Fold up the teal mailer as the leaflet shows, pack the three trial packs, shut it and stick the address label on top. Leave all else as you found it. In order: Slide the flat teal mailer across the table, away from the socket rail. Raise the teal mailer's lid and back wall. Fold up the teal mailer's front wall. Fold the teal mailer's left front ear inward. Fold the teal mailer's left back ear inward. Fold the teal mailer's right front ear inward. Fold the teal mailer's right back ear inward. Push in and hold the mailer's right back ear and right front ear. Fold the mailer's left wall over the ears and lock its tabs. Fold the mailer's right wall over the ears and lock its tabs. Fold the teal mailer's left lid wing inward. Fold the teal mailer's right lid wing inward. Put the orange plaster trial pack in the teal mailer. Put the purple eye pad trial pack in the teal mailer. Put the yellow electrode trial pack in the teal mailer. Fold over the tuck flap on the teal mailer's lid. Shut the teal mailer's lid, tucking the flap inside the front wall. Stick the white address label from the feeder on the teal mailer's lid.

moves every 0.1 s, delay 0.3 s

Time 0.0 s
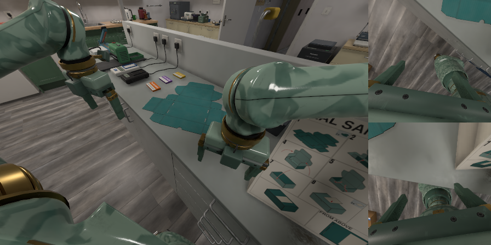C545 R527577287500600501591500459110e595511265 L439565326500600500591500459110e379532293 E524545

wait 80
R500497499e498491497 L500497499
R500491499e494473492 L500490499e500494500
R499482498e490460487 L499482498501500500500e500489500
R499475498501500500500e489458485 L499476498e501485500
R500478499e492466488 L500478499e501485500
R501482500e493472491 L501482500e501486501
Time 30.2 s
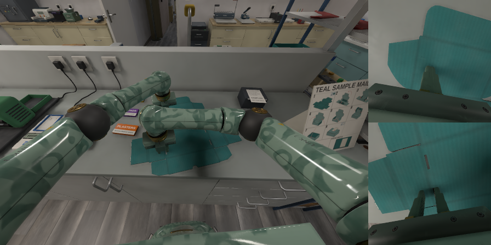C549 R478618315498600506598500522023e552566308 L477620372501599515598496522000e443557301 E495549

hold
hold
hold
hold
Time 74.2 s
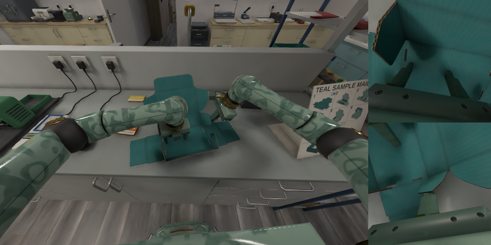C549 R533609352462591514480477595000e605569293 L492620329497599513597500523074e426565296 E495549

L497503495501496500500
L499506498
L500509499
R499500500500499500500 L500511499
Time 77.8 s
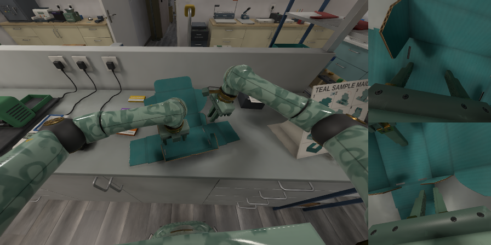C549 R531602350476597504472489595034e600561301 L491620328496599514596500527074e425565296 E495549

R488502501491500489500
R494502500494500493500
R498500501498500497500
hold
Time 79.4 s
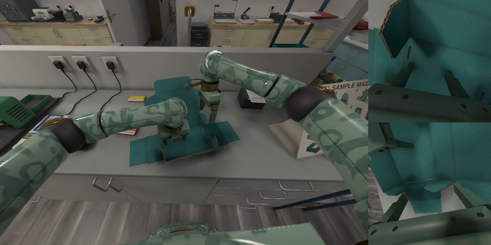C549 R525598349501599484473516595108e580550311 L491620328496599514596500527074e425565296 E495549

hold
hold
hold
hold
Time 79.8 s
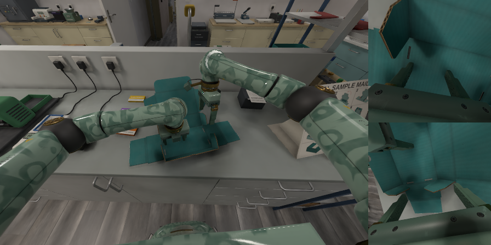C549 R525598349501599484473516595108e580550311 L491620328496599514596500527074e425565296 E495549

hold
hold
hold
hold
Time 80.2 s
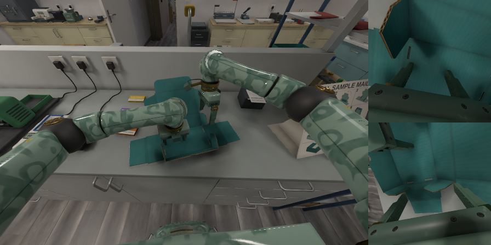C549 R525598349501599484473516595108e580550311 L491620328496599514596500527074e425565296 E495549

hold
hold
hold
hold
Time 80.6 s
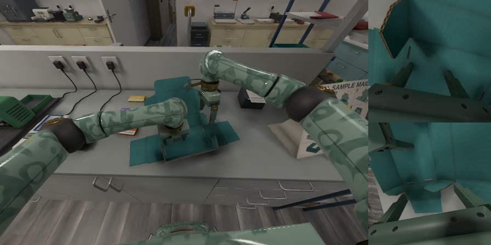C549 R525598349501599484473516595108e580550311 L491620328496599514596500527074e425565296 E495549

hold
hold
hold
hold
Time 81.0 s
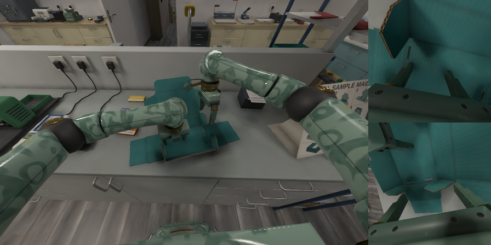C549 R525598349501599484473516595108e580550311 L491620328496599514596500527074e425565296 E495549

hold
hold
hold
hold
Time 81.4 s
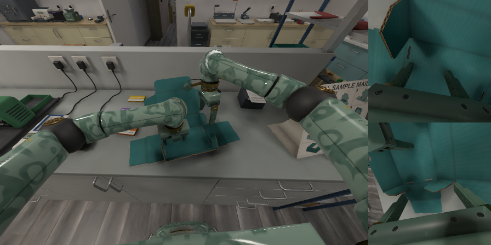C549 R525598349501599484473516595108e580550311 L491620328496599514596500527074e425565296 E495549

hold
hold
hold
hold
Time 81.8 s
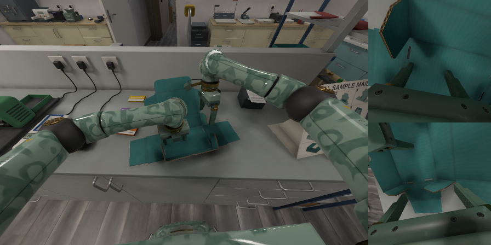C549 R525598349501599484473516595108e580550311 L491620328496599514596500527074e425565296 E495549

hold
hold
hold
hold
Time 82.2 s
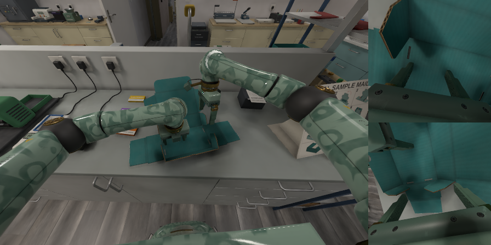C549 R525598349501599484473516595108e580550311 L491620328496599514596500527074e425565296 E495549

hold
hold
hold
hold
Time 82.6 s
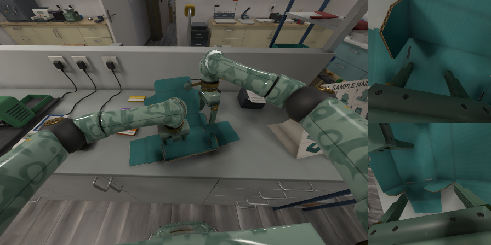C549 R525598349501599484473516595108e580550311 L491620328496599514596500527074e425565296 E495549

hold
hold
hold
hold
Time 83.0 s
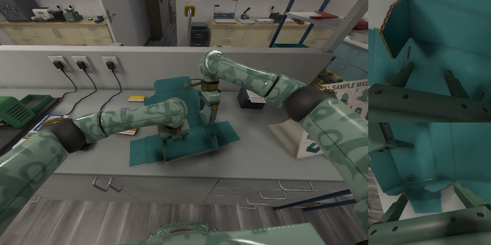C549 R525598349501599484473516595108e580550311 L491620328496599514596500527074e425565296 E495549

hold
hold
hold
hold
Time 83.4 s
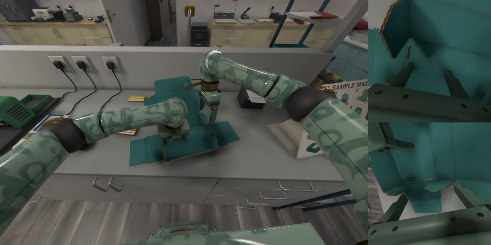C549 R525598349501599484473516595108e580550311 L491620328496599514596500527074e425565296 E495549

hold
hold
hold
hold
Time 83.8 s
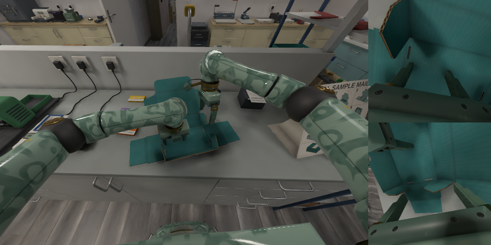C549 R525598349501599484473516595108e580550311 L491620328496599514596500527074e425565296 E495549

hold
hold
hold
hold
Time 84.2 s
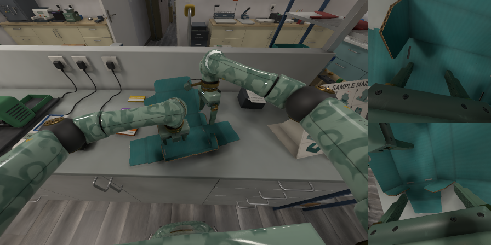C549 R525598349501599484473516595108e580550311 L491620328496599514596500527074e425565296 E495549

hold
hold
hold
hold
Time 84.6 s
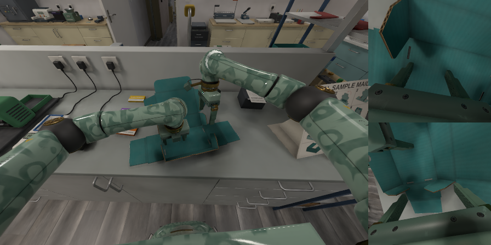C549 R525598349501599484473516595108e580550311 L491620328496599514596500527074e425565296 E495549

R500506497
R500510493500501500500
R502509491499501499500
R503505490498500499500
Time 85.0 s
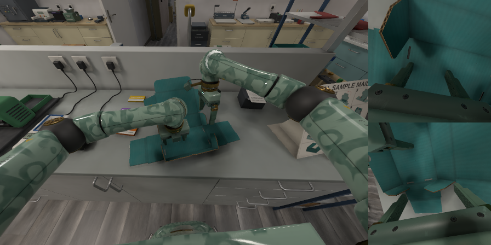C549 R525599349501599484473516595108e581551311 L491620328496599514596500527074e425565296 E495549

R503502489
R503503487498500500500
R503503486
R504504487
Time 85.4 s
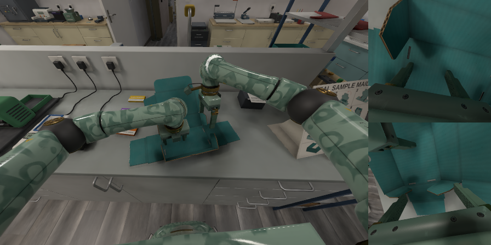C549 R526601346501599484474516595109e583551310 L491620328496599514596500527074e425565296 E495549

R504505488
R504506488498500500500
R503508487500500500500
R503509488500500500500e509509495
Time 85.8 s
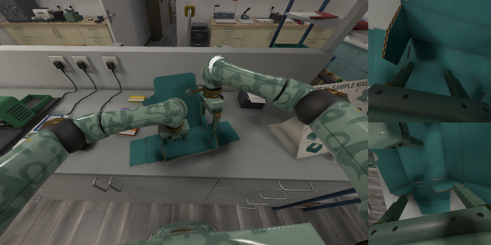C549 R527600341501599485474515595108e587551309 L491620328496599514596500527074e425565297 E495549

R503508491
R502507495
R501509498500499500500
R501511499503499501500
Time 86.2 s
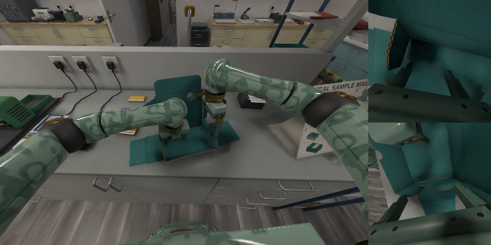C549 R528601336500599488474512596108e592552307 L491620328496599514596500527074e425565297 E495549

R500510501502500501500
R499509503499500500491
R499509505
R499510505499500499487
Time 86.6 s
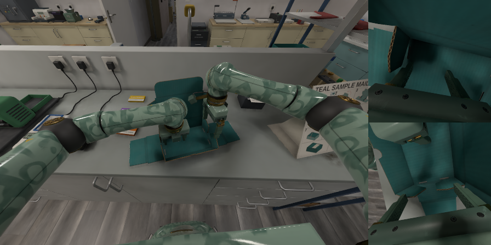C549 R529601335498600493473507596109e594554306 L491620328496599515596500527074e425565297 E495549

R499510505500500500500
R499509505501500500492
R499510505502500500500
R499510505503500501492
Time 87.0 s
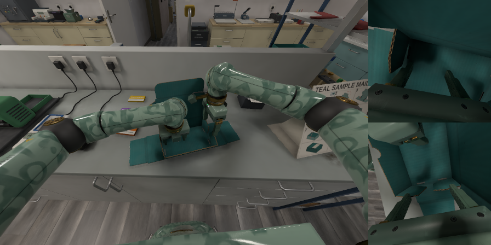C549 R528602337498600494474506596090e593554306 L491620328496599515596500527074e425565297 E495549

hold
hold
hold
R501510500 L500504497
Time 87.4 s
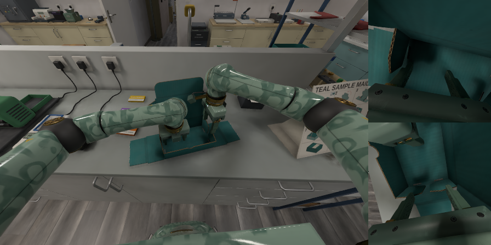C549 R527602339497600498474501597073e593556306 L491620328496599514596500527074e425565297 E495549

R501511500 L500492496499500499475
L498466494498500499500
L492443494497500500460
L471451490497500500475e471466499
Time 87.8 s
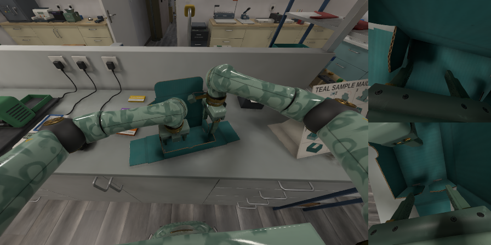C549 R527602339496600499474500597073e593556306 L491620328496599514596500527074e425564296 E495549

L449471486496500500467e451481486
L434489484496500500500e440493474
L430500485496500500500e439500465
L430512485496500500500e443508458
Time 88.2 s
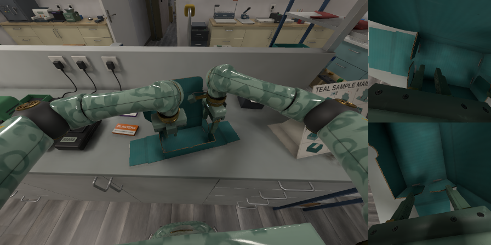C549 R527602339496600499474500596073e593556305 L485602324496599512596500527024e417552298 E495549

L433522487496500500500e451513455
L446532491496500500500e465518460
L462539494496500501500
L479537497496500501500
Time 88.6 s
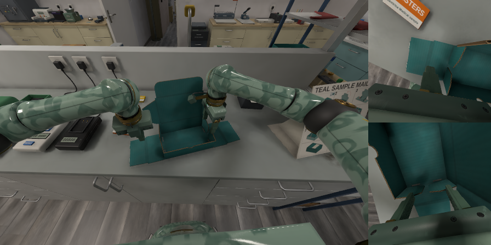C549 R527603339496600499474500596073e593556306 L457602317498600507596500527000e393552284 E495549

L491528499497500500500
L497517500498500500500
L499509500
L501505501
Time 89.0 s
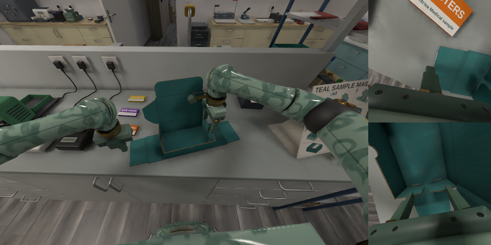C549 R527603339496600499474500596073e594556305 L440616313498600501596502527000e383560270 E495549

L501504501
hold
hold
L504503502
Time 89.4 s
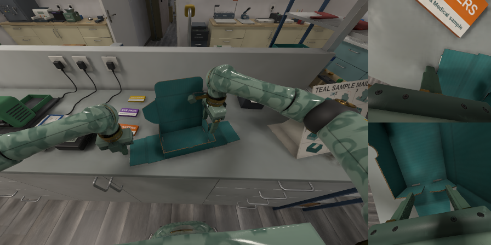C549 R527603339496600499474500596073e593556306 L439621313498600500596502526000e383562270 E495549

L507502504
L510502505
L510502505
L507502503
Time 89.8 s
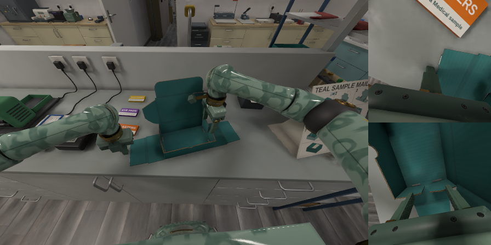C549 R528603340496600499474500597073e594556306 L439621314497600500596503526000e384562271 E495549

hold
hold
hold
L505501502
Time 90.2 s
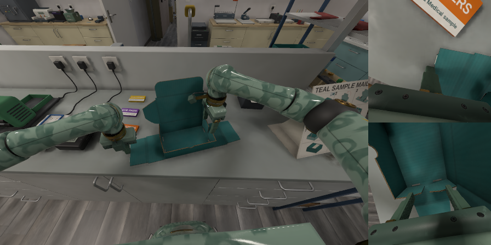C549 R528603340497600499474500597073e594556306 L441621314497600499596504526000e385562273 E495549

L504500502
L504497502
L505493502
L506488503
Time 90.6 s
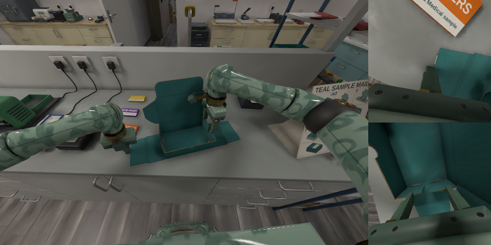C549 R528603339497600499474500597073e594556306 L441621314496600499596504526000e385562272 E495549

L508484503
L511481504
L514480504501500498500
L518481505
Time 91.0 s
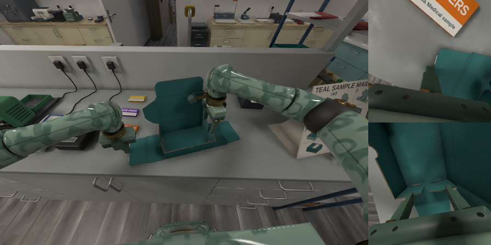C549 R528603339497600499474500597073e594556306 L441618314496600499596504527000e385561273 E495549

L521484506501500497500
L523491506
L523500507501500497500
L519509507502500494500
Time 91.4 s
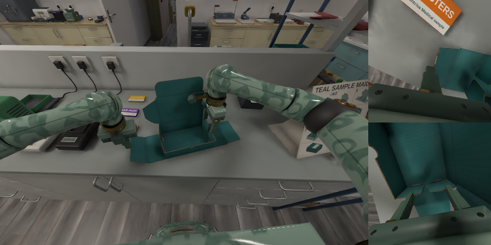C549 R528603339497600499474500597073e594556306 L445610315497600500596503526000e387556277 E495549

L513511506505500489516
L508505504509499482500e482524472
L506501503512499475524
L506503503514498470500
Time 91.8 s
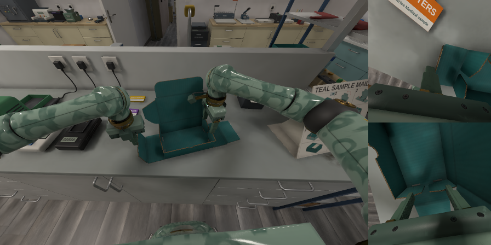C549 R527603339496600499474500597073e593556305 L453608318502600501596498526000e390557280 E495549

L508506504514498467518
L515508506513499467500
L522507508511499470506
L520505507507499480500
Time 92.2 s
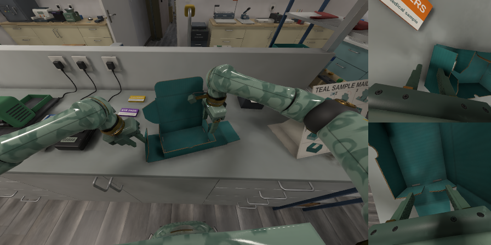C549 R527603339496600499474500596073e594556306 L457611319539590520587457525050e379569259 E495549

L514502505504499490492
L509496504502499496500
L507491503501498498500
L509487504501498501500
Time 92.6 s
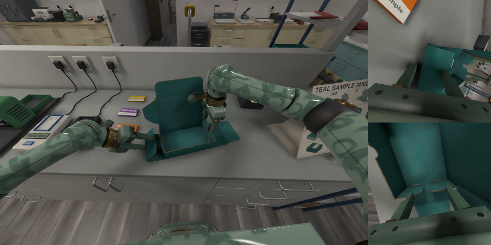C549 R527603339496600499474500596073e594556306 L463613321566569531567428518059e379575251 E495549

L511485504502497504497
L514486505501497508500
L517488505500497510500
L519490506500497511500
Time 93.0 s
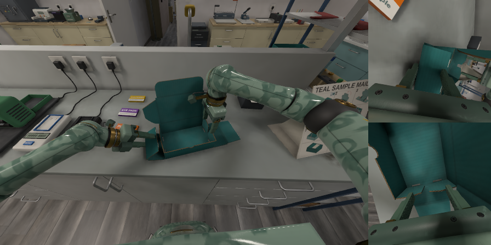C549 R528603339496600499474500597073e594556306 L466610322567566534564425518051e379576252 E495549

L519492507501497511500
L520495507501497511500
L519498507501497512503
L515503506499497517500
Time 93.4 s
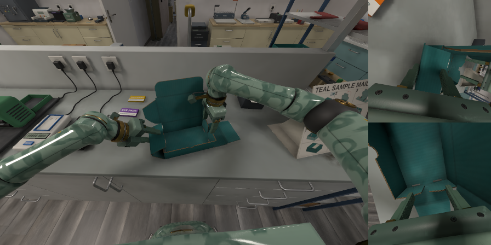C549 R527603339496600499474500597073e594556306 L472605324556574538573434520049e384576261 E495549

L509508506498497523500
L504510505500497524500
L501509504503497522496
L499510502505497521500
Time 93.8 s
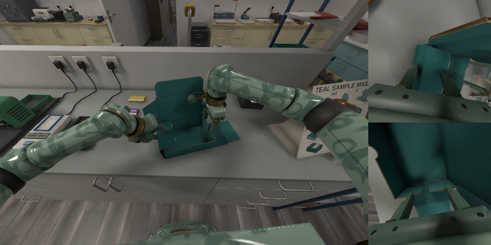C549 R527603339496600499474500597073e594556306 L480604327539583541583449523052e395575275 E495549

L498511502506497521493
L498512502506498521500
L497513502506499518493
L495514501507499512500
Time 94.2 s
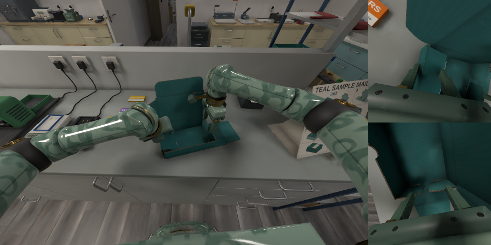C549 R527603339496600499474500597073e593556306 L480608328505589545595481526043e409570288 E495549

L494513500506500505492
L494509499504500502500
L494506499501500501471
L495503500
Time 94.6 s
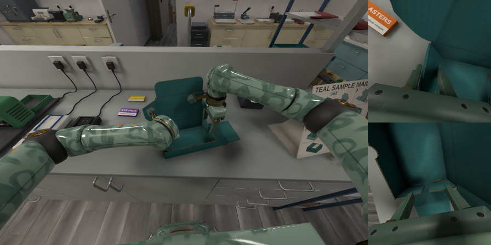C549 R527603339496600499474500597073e593556306 L479613328486584553596499527037e415570291 E495549

L498501500
L498500501
L498499501
hold
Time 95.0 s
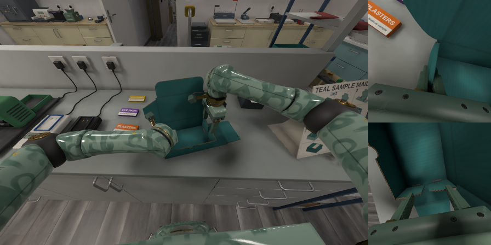C549 R528603339496600499474500597073e594556306 L477614327484581556596500526008e414572290 E495549

hold
L499504500499499499507
L499509500
L499512500499500499500
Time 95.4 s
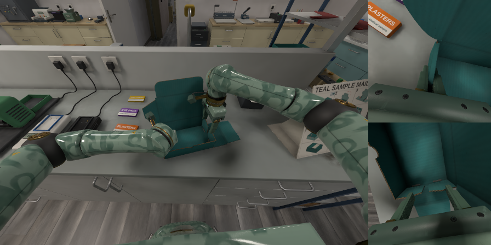C549 R527603339496600499474500597073e593556305 L477614327484581556596501526008e413571289 E495549

L499515500
L499516500498500499507
L499516500
L499515501
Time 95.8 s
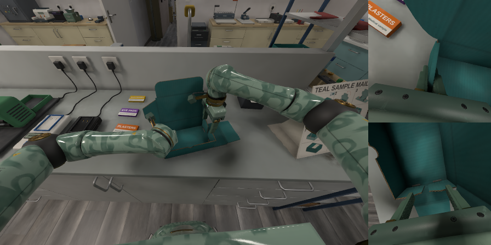C549 R527603340496600499474499597073e593556306 L477615328484581557596500526009e413572289 E495549

L499515501
L498514502
hold
hold
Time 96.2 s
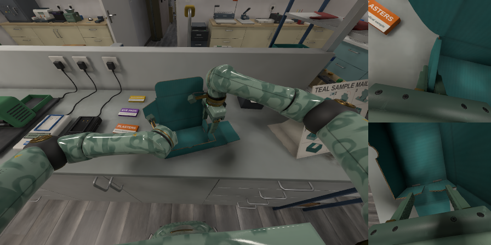C549 R527603340496600499474500597073e593556306 L477618328485582555596501526009e414573289 E495549

L498513502
L498514502
hold
hold
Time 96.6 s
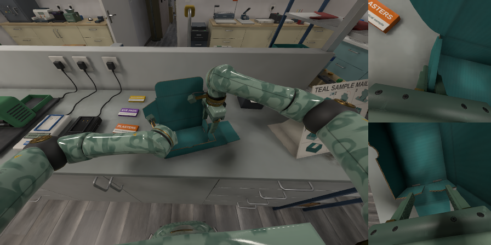C549 R527603340496600499474500597073e593556306 L477618327485583554596500526009e413573289 E495549

hold
hold
hold
hold
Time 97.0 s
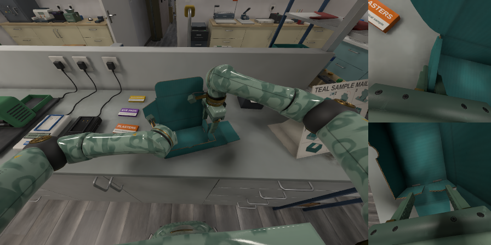C548 R527603340496600499474500597072e593556306 L477618327485583554596500527009e413574289 E495549

hold
hold
hold
hold
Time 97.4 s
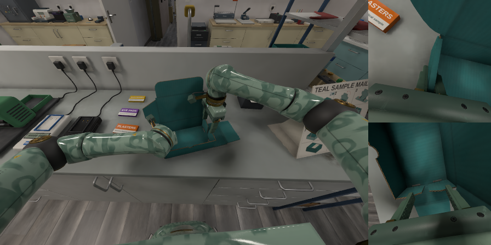C549 R527603340496600499474500597072e593556306 L477618327485583554596500526009e413574289 E495549

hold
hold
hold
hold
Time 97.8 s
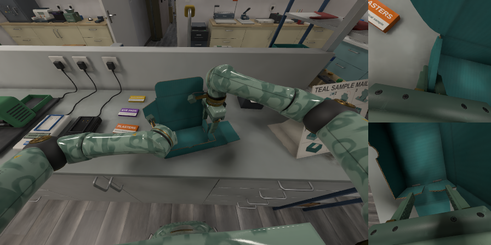C549 R527603340496600499474500597072e593556306 L477618327485583554596500526009e413574289 E495549

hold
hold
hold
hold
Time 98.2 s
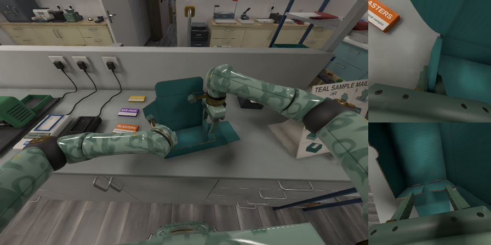C549 R527603340496600499474500597072e593556306 L477618327485583554596500526009e413574289 E495549

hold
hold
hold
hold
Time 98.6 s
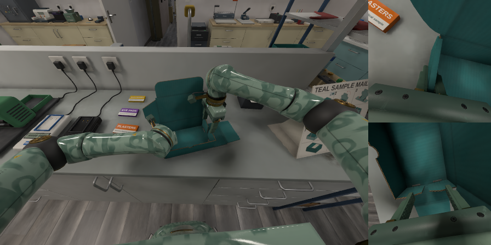C549 R527603340496600499474500597072e593556306 L477618327485583554596500526009e413574289 E495549

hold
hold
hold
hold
